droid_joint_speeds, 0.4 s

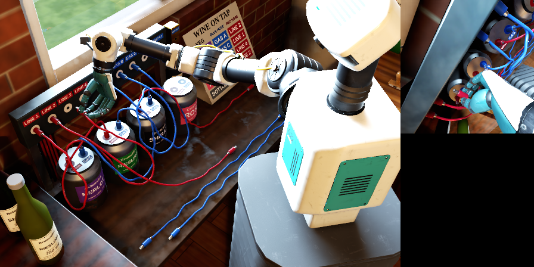R joints 31 53 62 -114 93 -54, 521 -464 304, 69 53 -49, -45 -22 -86, 9, tips 16 37 124, 23 61 126, 5 60 126, -12 54 122, -28 55 109. Torso joints 452. Base. Camera 357 524 1187, -13 -68 -72, -98 18 1

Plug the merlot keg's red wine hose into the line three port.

[0.05, -0.07, -0.11, -0.14, -0.10, -0.17, 1.00, 0.000, 0.000, 0.000, 0.000, 0.000, 0.000, 0.000, 0.000, 0.000, 0.000, 0.000, 0.000, 0.000, 0.000, 0.000, 0.000, 0.000, 0.000, 0.000]
